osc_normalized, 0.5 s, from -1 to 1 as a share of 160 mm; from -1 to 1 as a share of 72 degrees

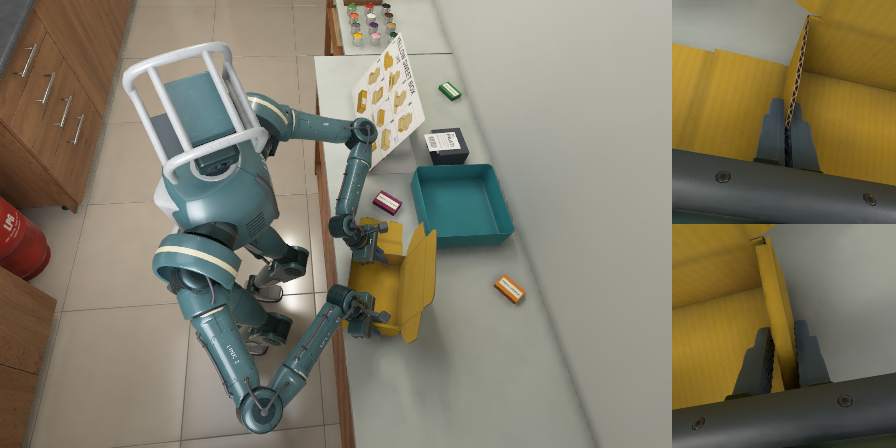R 479 -170 36, 53 1 -85, 3 -100 1, 20. L 471 45 32, 67 2 -74, 4 -100 0, 2. Base. Camera 366 -499 1142, -5 49 -87, 98 20 6

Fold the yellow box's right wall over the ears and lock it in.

[-0.003, -0.023, -0.012, 0.001, -0.002, 0.001, 0.99, -0.003, 0.000, 0.000, 0.000, 0.000, 0.000, 1.00, 0.000, 0.000, 0.000]
